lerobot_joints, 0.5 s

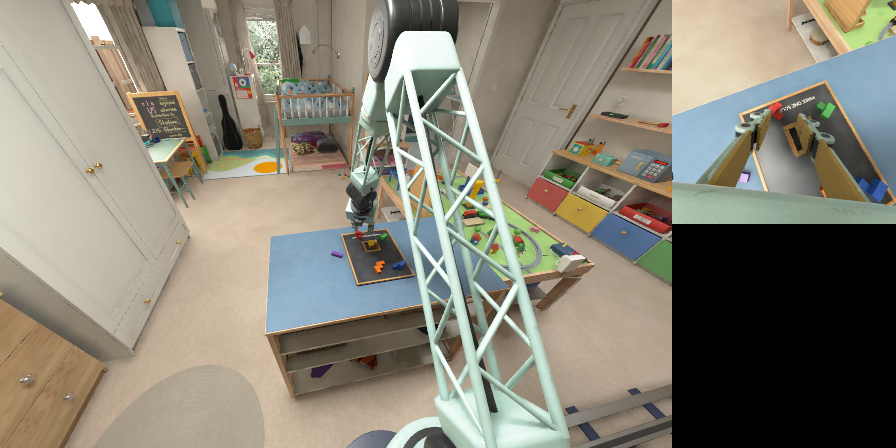R joints 3 45 113 64 -12 -38, 889 -104 111, 44 -21 -87, -50 -86 -4, 52. Torso joints 154. Camera 65 194 816, 77 -15 -62, -19 -98 0
{"j1.pos": 2.6, "j2.pos": 45.5, "j3.pos": 112.7, "j4.pos": 64.2, "j5.pos": -12.5, "j6.pos": -38.2, "grip.pos": 30, "t1.pos": 154.3}

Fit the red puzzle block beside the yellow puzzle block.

{"j1.pos": -6.7, "j2.pos": 51.2, "j3.pos": 103.0, "j4.pos": 100.1, "j5.pos": -32.4, "j6.pos": -45.5, "grip.pos": 30, "t1.pos": 154.2}
